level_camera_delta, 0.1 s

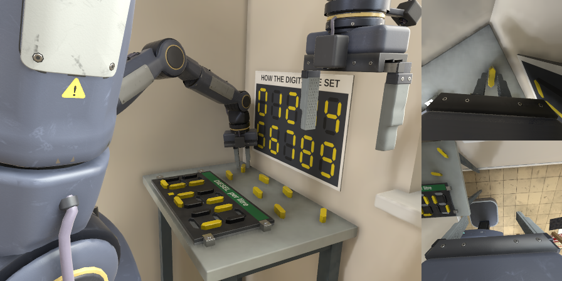R 170 82 383, 0 100 0, 44 0 -90, 110. L 114 342 1001, 12 99 6, 98 -11 -18, 23. Base. Camera 360, 0 25 97, 100 0 0

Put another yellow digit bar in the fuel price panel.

R500500500500500500500 L500500499500500500477 B500500500
